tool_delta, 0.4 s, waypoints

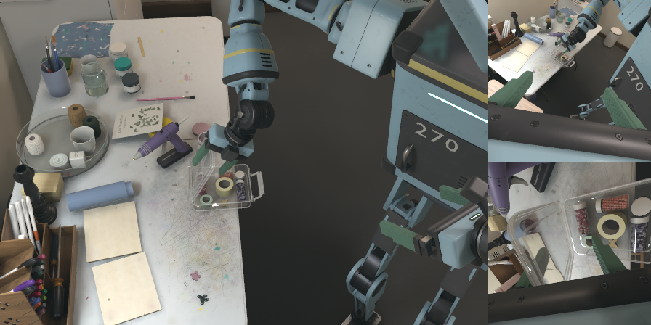R -89 1086 939, -54 84 -2, 84 54 7, 68. L 259 677 496, -46 52 72, 84 0 54, 110. Camera 1201, 0 75 66, 100 0 0

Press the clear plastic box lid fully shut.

R499539526512499500500 L500501500500501500500
